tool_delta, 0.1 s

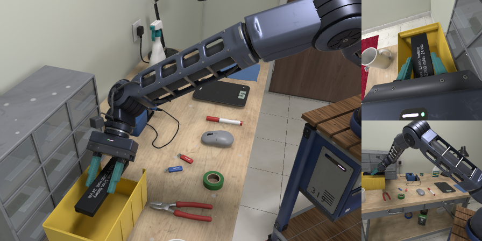R -179 592 534, -24 62 -75, -95 0 31, 47. Camera 737, 1 60 80, 100 -2 0

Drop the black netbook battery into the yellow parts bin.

R478501543500499501490
